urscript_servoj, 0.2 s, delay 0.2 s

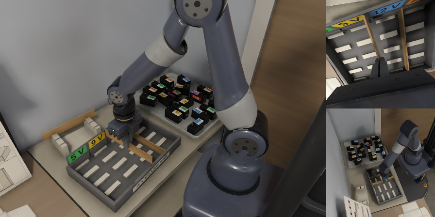R joints -10 31 107 -1 42 18, 416 59 85, -1 -1 -100, -14 -99 1, 3. Torso joints 499. Base. Camera 53 535 705, 35 -71 -62, -89 -46 3
servoj([-0.1670, 0.5452, 1.8755, -0.0091, 0.7272, 0.3174])
rq_move(249)
set_torso([0.499])
set_base([0.000, 0.000, 0.0000])

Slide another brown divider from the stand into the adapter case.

servoj([-0.1581, 0.5828, 1.8703, -0.0098, 0.6952, 0.3212])
rq_move(255)
